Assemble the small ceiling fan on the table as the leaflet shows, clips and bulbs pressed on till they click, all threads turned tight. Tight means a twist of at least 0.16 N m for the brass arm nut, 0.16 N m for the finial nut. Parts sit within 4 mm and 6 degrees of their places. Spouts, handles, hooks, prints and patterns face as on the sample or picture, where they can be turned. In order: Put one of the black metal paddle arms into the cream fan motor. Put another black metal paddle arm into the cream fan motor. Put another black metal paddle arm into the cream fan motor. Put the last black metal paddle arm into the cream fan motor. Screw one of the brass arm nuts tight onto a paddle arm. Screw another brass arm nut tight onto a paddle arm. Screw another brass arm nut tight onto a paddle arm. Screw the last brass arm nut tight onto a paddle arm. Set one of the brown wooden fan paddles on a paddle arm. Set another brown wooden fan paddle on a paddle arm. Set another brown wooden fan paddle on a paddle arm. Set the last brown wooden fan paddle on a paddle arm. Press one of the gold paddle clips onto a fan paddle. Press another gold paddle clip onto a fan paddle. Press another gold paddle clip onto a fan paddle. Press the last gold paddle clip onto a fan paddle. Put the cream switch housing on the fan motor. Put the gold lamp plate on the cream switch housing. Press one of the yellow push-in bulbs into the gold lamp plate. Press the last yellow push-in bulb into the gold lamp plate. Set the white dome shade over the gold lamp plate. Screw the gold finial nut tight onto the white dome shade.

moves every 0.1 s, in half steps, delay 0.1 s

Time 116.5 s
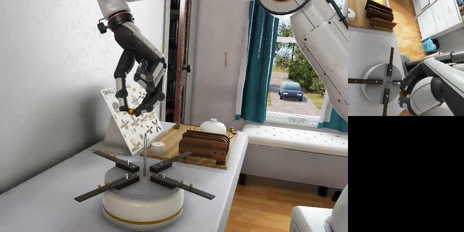C513 R474537439483592465595525521015t522550676i533586677m508585677r486561580l469559572e549469409

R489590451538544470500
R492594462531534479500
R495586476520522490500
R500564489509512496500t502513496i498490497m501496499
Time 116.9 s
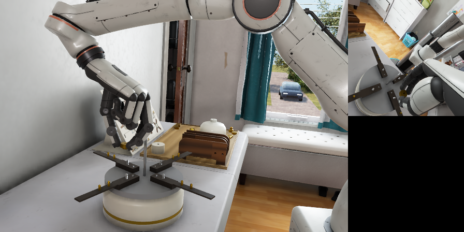C513 R471557429498600496600501491015t522550676i533586677m508585677r486561580l469559572e538478404

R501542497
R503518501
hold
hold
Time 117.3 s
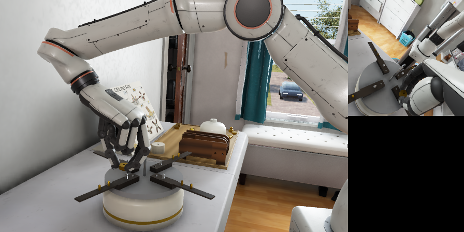C513 R471567428500600500599500486015t521550676i533586677m509585677r486561580l469559572e535481403

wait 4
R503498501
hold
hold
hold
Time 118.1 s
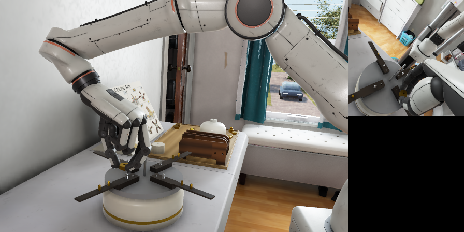C513 R471567428500600500599500486015t521550676i533586677m509585677r486561580l469559572e536480403

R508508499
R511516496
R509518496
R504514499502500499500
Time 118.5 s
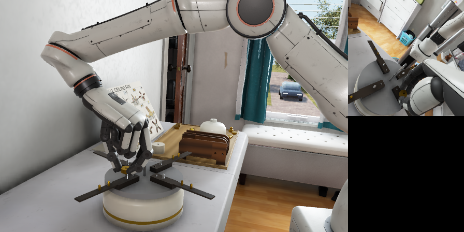C513 R472569428500600500599500486015t521550676i533586677m509585677r486561580l469559572e536480403

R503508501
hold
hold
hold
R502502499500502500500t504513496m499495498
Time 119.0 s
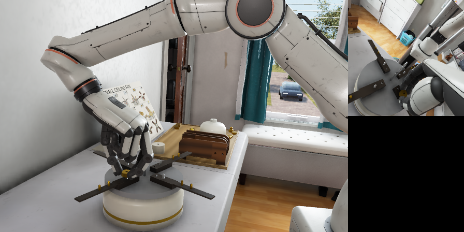C513 R473571428500600501599500486015t521550676i533586677m509585677r486561580l469559572e536480403

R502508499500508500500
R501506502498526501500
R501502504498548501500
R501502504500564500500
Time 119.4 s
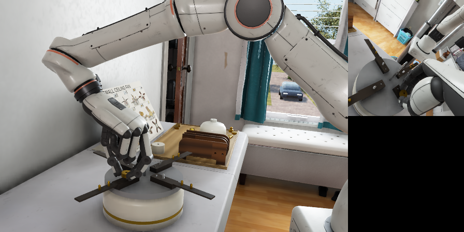C513 R473572428500600500597500477014t521550676i533586677m508585677r486561580l469559572e535481405

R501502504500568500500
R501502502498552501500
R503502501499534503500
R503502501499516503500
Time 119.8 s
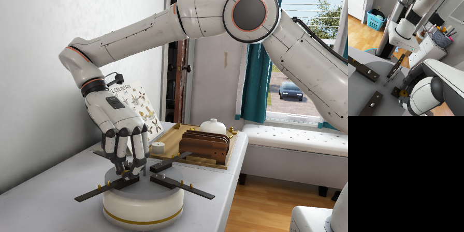C513 R473572428501600500578499437014t522550676i533586677m508585677r486561580l469559572e536482411

hold
hold
R503500501t501506498i499495498m500498499
R503498501t500499500i500499500m500499500
Ri500501500m500501500
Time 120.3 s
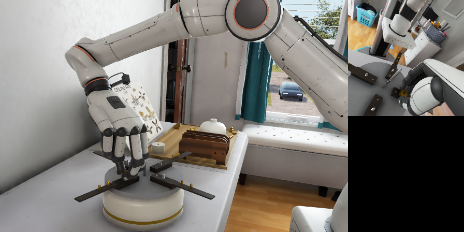C513 R473572428500600500573500432015t522549676i533586677m508585677r486561580l469559572e538481411

R503498501500496500500t500499500i500502500m500502500
R504498499499466498500t500498500i500502500m500503500
R506496498499436496500t500498500i500503500m500503500
R507494495500422494500t501497500i500502500m500503500
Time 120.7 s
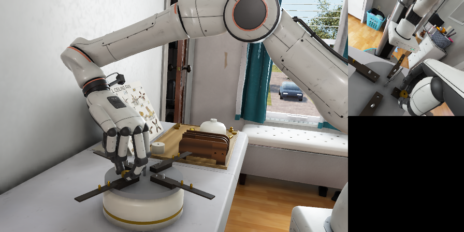C513 R473572428501600499584499445021t522546676i533588677m508588677r486561580l469559572e537481410

R509494496500424494500m500501500
R518496512500452494500
R530496527
R543498522t500505499
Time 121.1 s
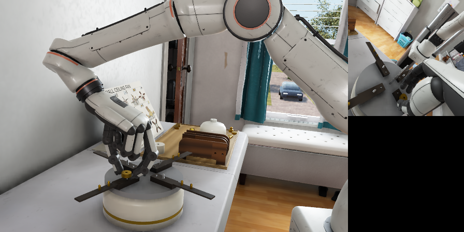C513 R476571430505600499599495485028t522540677i533590677m508589677r486561580l469559572e535481404

R551500499t500506498
R542498475t499505498r501500500l499500500
R524498458r501500501l499500501
R499498453t499498501m500501500r501498503l500498503
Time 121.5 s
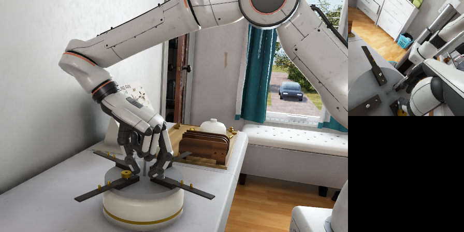C513 R485571429505600500599495485022t522546675i533590677m508589677r486561580l468559572e541475404

R478498459t499496502i500501501r499499505l501499504
R464498480m501502501r500495506l502497508
R457500500t500495501r500496505
R465500525r500497505l501499505
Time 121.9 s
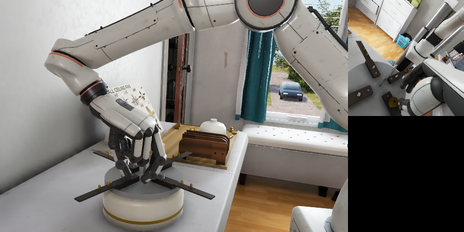C513 R479571422506600500599494485026t521544676i533591678m509591678r486557586l469556579e539476401

R478500543
R504500548t502499501
R526500544r500501502l501500501
R544498524t503502500
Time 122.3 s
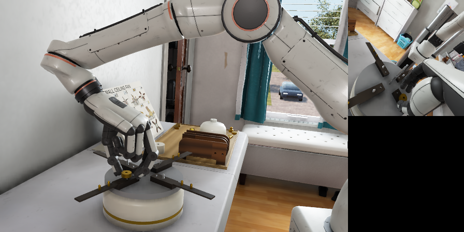C513 R476571430506600499599494485032t521537677i533591678m509591678r486556590l469556582e534482404

R549496500t502505499
R540496476t500505499r500501501
R527498459t498505499
R501498452t496502499
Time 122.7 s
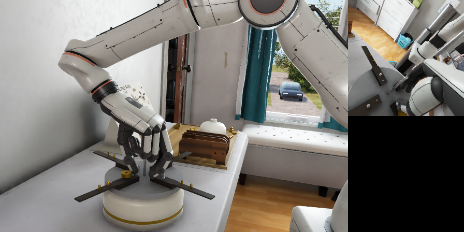C513 R484571429505600500599495485027t527543677i533591678m509591678r486557591l470556583e541475404

R479498457500498500500t495500500
R461500479t497498500
R455500501t497495501
R465500525t499496501
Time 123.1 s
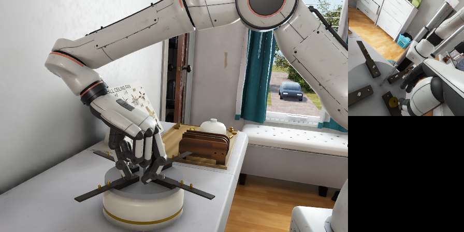C513 R479571422505600500599495485025t520545676i533591678m509591678r486557592l470556583e539476401

R480500542t501496501
R504498548
R526498544t504500500
R544498524t504503500
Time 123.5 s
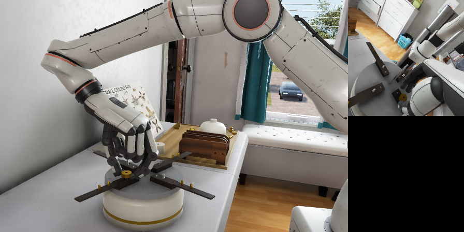C513 R476571430505600500599495486032t519538677i533591678m509591678r486557592l470556583e535481404

R549498500t503505499
R542498477t500507499
R527498459t499505499
R501498452t496503499
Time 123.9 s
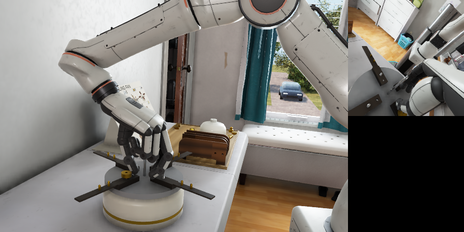C513 R484571429504600500599496485027t527542677i533591678m509591678r486557592l470556583e541475404

R479498457t495500500
R463500478t497497500
R457500500t497494501
R465500525t499495501
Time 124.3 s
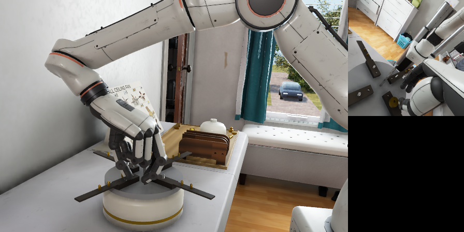C513 R479571422505600500599495485025t521545676i533591678m509591678r486557592l470556583e539476401

R480500542t500495501
R504498548t502497501
R521498543
R521498526t503502500
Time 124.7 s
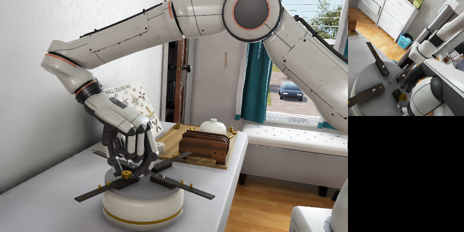C513 R476571430505600500599495486033t519537677i533591678m509591678r486557592l470556583e535481404

Rt502505499
R503498501
Rt500503499
R506498500
R525498497
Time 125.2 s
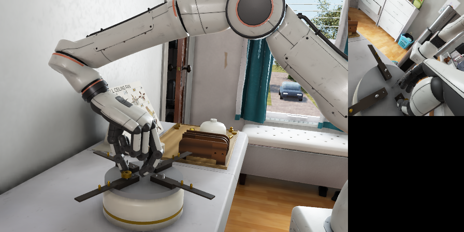C513 R478571432505600500599495486029t522541677i533591678m509591678r486557592l470556583e536480405

R541498490t500502500
R540498476
R525498460t498503500
R501498452t495501500
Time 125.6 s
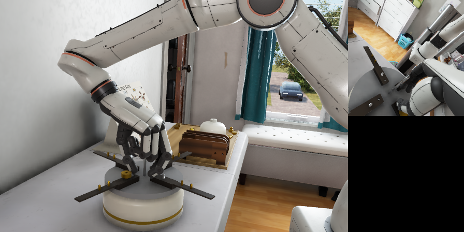C513 R484571430505600500599496485027t525542677i533591678m509591678r486557592l470556583e541475404

R479498457i500501500
R463500476t497498500
R455500501t499497500r499500501l500499501
R465500525t501497501
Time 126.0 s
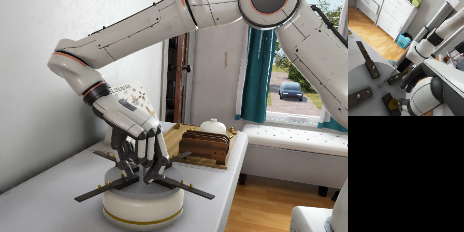C513 R480571422505600500599495485025t520545676i533591678m509591678r486557592l470556583e539476401

R480500542
R504500548t503499500
R525498542
R544498524t504503499
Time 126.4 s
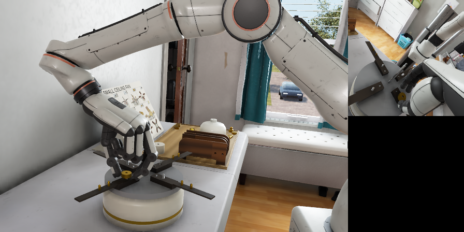C513 R475571429506600500599494486032t519538677i533592678m509591678r486557592l470555584e535482404

R549498500t502505499
R542498475
R526496457t498504499
R501498452t496501500
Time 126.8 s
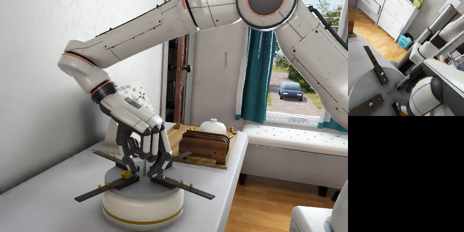C513 R484571430504600500599496485028t526542676i533592678m509591678r486557592l470555584e541475404

R478498459t496499500
R462500481t497497501
R455500501t497494501
R464500523t499493502
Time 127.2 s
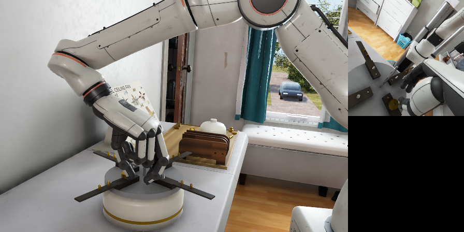C513 R480571422505600500599495485023t521547675i533592678m509591678r486557592l470555584e539476401

R479500540t501494502
R504498548t502496501
R526498544t503499500
R542496524t503502499
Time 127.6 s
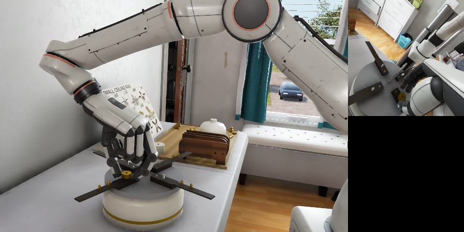C513 R475571429506600500599494486033t519537678i533592678m509591678r486557592l470555584e535481404

R549498500t502504499
R540498476t500505499
R524498458
R500498451t496503499
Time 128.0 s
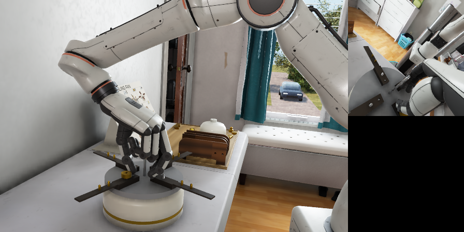C513 R484571430504600500599496485030t526540677i533592678m509591678r486557592l470555584e541475404

R478498455t494501500
R461498477t496498500
R452500499t496493502
R462500524t498492502
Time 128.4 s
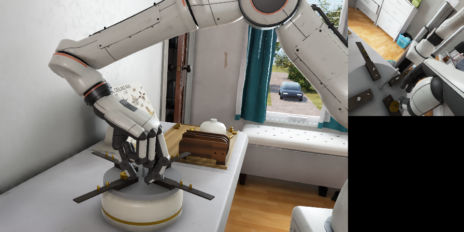C513 R481571422505600500599495485022t521548675i533592678m509591678r486557592l470555584e539476401

R478500541t500492502
R502500549t503492502
R524502544t505493501
R540500525t506496501
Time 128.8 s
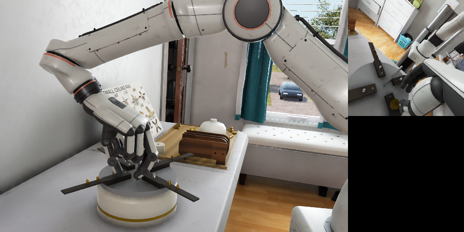C513 R476571428505600499599495486029t516541676i533592678m509591678r486557592l470555584e535481404

R546498503t507498501
R541496478t502501500
R529498459t500503500
R504502451t499503499i502511503
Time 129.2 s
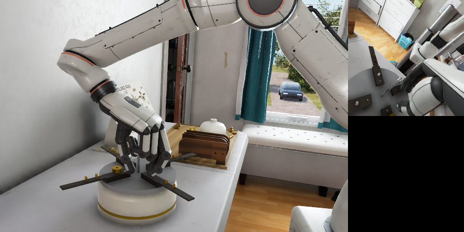C513 R483571430504600500599496486028t523538678i532583676m509591678r486557592l470555584e541475404

R479502459i501504501r500500501
R461500479l500500501
R455500501i500499500
R460502524i500499499
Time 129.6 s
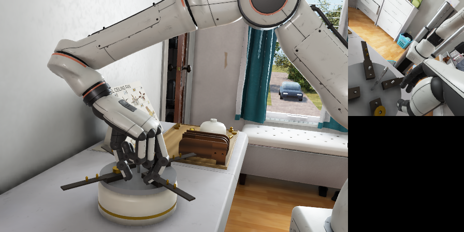C513 R480571422505600500599495486030t522541677i534593679m509591678r486557593l469555584e539476401

R472504539l501500500
R486504529t499500500
R495500510
hold
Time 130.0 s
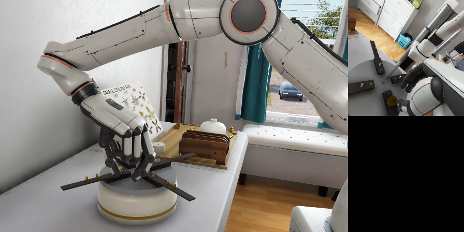C513 R474572428506600499599494485029t522541677i534592678m509591678r486557593l470555584e533483404

hold
R503482501
R503466501500502500500
R499462503501516502500
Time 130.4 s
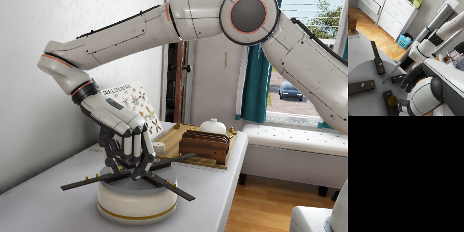C513 R473571428505600500599495485029t521541677i534592678m509591678r486557593l470555584e534483404

R496470506501534502500
R490480513500552500500
R486490519500564500500
R481500523498554501500
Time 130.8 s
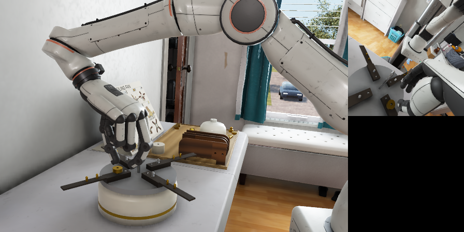C513 R472564429504600499593496463029t521541677i534592678m509591678r486557593l470555584e534484407

R480506525498536501500
R480518521498518501500
R487530516
R494532507
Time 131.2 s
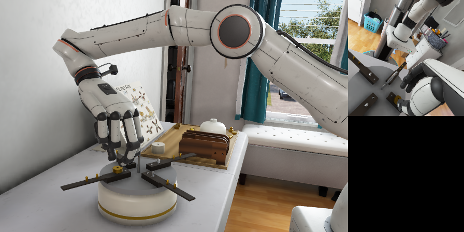C513 R468566434504600497578495437029t521541677i534592678m509591678r486557593l470555584e531491415

R499524503501500502500
R500510500
hold
hold
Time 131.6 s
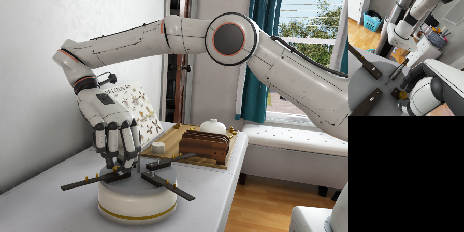C513 R467571435504600497577495437029t521541677i534592678m509591678r486557593l470555584e530493416

hold
R502500499
Rt500505500i500496500m500495500
R502502499
R502502499t500505500i500496500m500494500
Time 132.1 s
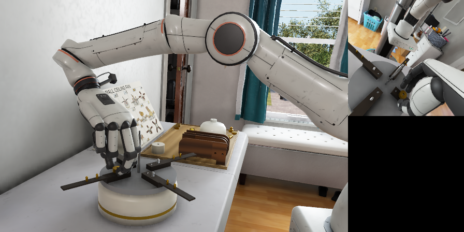C513 R466571435504600497577495437028t521542677i534591678m509590678r486557593l470555584e530493416

R502504499t500504500i500496500m500496500
Rt500499500i500496500
Rt500501500i500499501
Rt501515496i498495499m499493497r500500498l500500499
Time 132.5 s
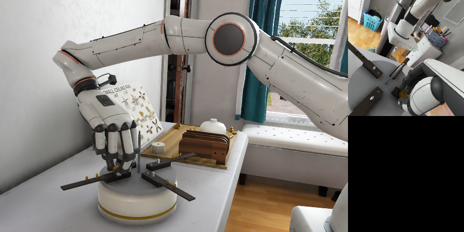C513 R466572435504600497577495437019t521545677i534586678m509585678r486557593l470555584e530493416

Rt503529490i497489496m499487494r500500496l501500496
R504500499t504535487i497485494m499484492r500500496
R507498495t504530489i498487495m499486493r500500496l501501496
R513498489i498487495m499486494r500500496l501501496
R518498484t504528490m499487495r500501496
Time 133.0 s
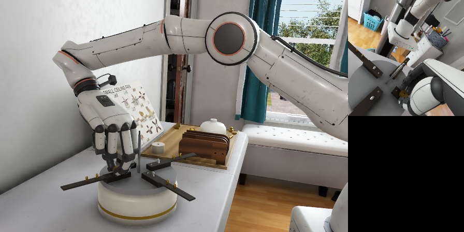C513 R467573435504600497578496437014t521548676i533585678m509583677r486557589l470556580e530493415

R519498482t503527491i498488496r500501496l501501497
R518498484t503525491m500491496r500501496l500501497
R519498484t503524492m501492497r500501496l500501497
R520498486t502522493i498489496m501493497r500501496l500501497
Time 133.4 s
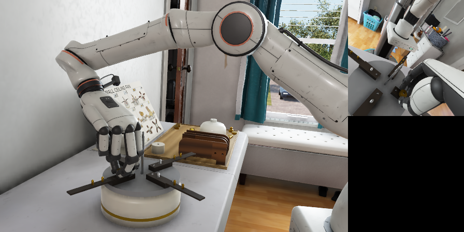C513 R470573432504600498578496437013t521549676i534585678m508580677r486558584l470557576e532488413

R520498486t502520493m501494497
R518498486t502519494i498490497m500494497r499502498l500501498
R520498486t502517494i498491497m500495497l500501499
R520498486t502517495r499502499
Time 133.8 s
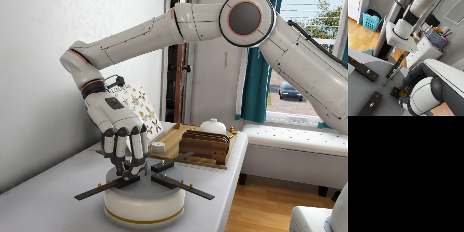C513 R473573429503600498578496437014t521548676i534585678m509581677r486559580l469558573e535483412

R521498487m500494498r500502499
R521498487t503519494
R519498488t503520494i498490497m500493497
R516498492
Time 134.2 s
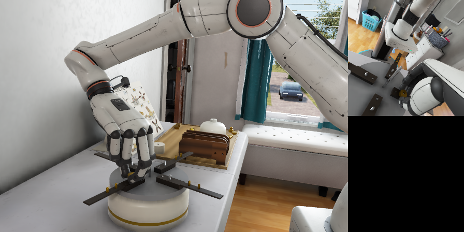C513 R477573426503600498578496437014t520548676i534585678m509582678r486561579l469559572e539479410

R510498494t503519494i497491497
R506498498
Rt503518495m500494498
hold
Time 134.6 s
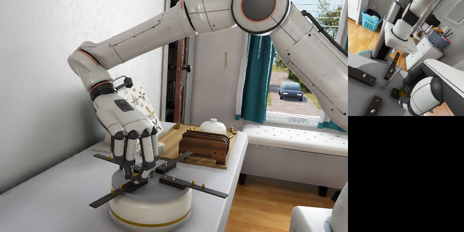C513 R479573425503600498578496437014t520548676i534585678m509582677r486561579l469559572e540478409

hold
Rt502509498i499496499m500497499
R502498499t500501500i501500500m500500499
Rt500499500i500501500m500501500
R503498501499494498500i500502500m500502500
R504496500499464498500t500499499i499502500m500503500
R506494500500432500500t500498499i500503500m500503500
R507492497500416500500t501495500i500504500m500508500r500498505l501498504
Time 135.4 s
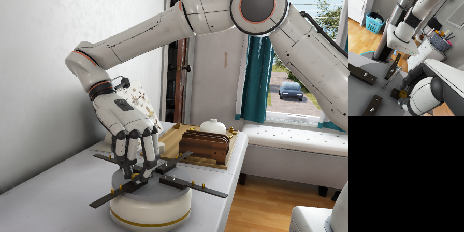C513 R480572425505600497584495446020t520545677i534587678m509584678r486561579l469559572e539478408

R509490501502420499500t501495500m500507500l500498504
R516494519502448499500t501497500m500505500r500497510l501498508
R527496535t501500500l501498506
R539498528r500500505l500500504
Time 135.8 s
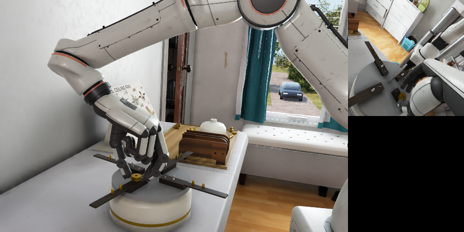C513 R482571426505600500600495496031t521539677i534591678m509592678r486558585l469557577e540475401

R549500504t501504500r500500503l500500502
R545498478502500499500t499504499r500500503l500500503
R530498460
R504498451t496502500r500499502
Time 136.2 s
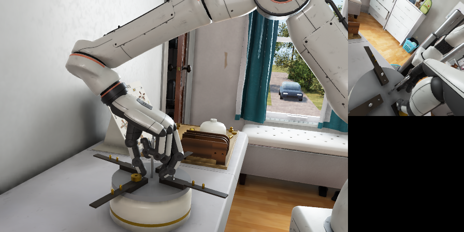C513 R490571428505600500600495497029t525541677i534591678m509592678r486558592l469556582e547469400

R482498453t497500500l501500501
R464500473t499498501r500500501
R455500494t499497500
R461500520t501498500
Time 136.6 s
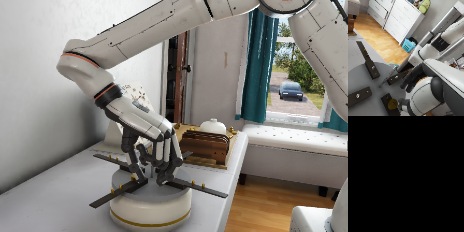C513 R487571419505600501600495497027t521544676i534591678m509592678r486557594l470556584e545470397

R475500540t501498500
R499500548
R522498545
R541498529t502502500
